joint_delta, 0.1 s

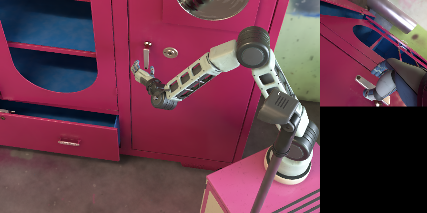R joints -34 28 21 115 -122 68 57, 810 321 874, 80 -58 -14, 59 81 -1, 43, tips 13 14 104, 18 68 105, 3 72 105, -10 71 102, -23 72 92. Camera -433 952 2444, 53 -30 -80, -46 -89 3

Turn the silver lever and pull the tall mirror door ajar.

R519509488501465489516488t500504499i500496499m500496500r500498500l500499500
